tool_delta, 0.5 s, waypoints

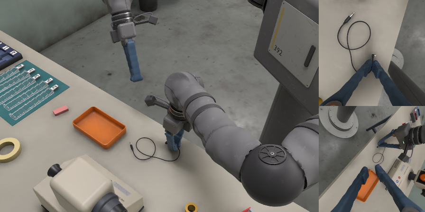R -78 617 736, 21 82 -53, 26 -57 -78, 20. L 40 766 583, -7 100 5, 58 0 81, 1. Camera 781, -1 71 70, 100 1 0

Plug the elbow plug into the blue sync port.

R500500500 L502500472500500500499
